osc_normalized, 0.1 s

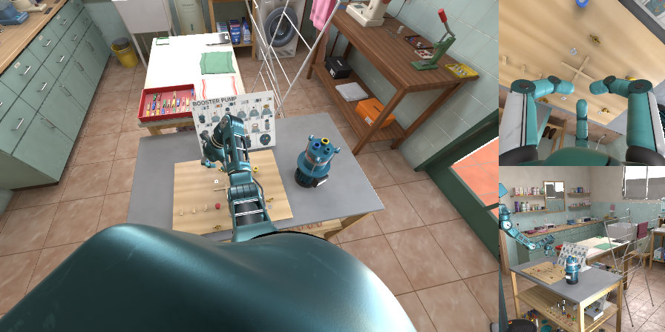R 386 399 168, 0 0 -100, 71 -70 0, 27, tips 0 -22 137, 19 11 136, -19 11 136. Base. Head 34 57. Camera 88 39 866, 45 31 -84, 56 -83 0

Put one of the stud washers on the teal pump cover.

[-0.024, 0.058, -0.035, -0.011, -0.001, 0.088, 0.62, 0.000, 0.000, 0.000, 0.000, 0.000, 0.000, 0.000, 0.000, 0.000, 0.000, 0.000, 0.000, 0.000, 0.000]
